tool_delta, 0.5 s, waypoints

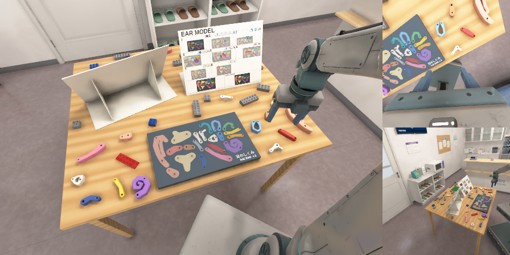R 293 469 368, 0 100 0, 99 0 -13, 71. Base. Head 27 54. Camera 698, 0 81 58, 100 0 0

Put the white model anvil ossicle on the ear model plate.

R515545630500500429500
